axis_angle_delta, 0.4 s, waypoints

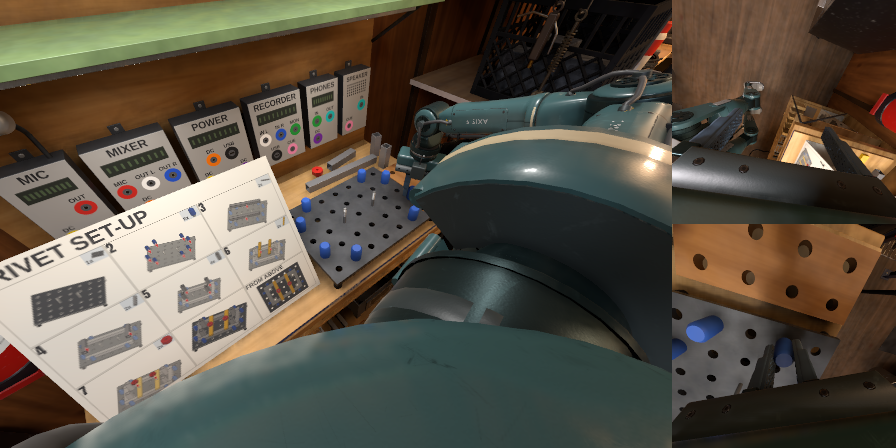R 284 -607 73, 0 0 -100, -94 -34 0, 24. L 272 309 213, 1 -1 -100, 100 -7 1, 110. Base. Head -49 48. Camera 81 -59 552, 44 -50 -74, -75 -66 0

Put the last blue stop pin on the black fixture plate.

right position: 0.0 0.0 -0.7; rotation: -0.93 -0.35 0.12 0.1; gripper: 0.0
left position: 0.0 0.0 0.0
base: 0.0 0.0 0.0
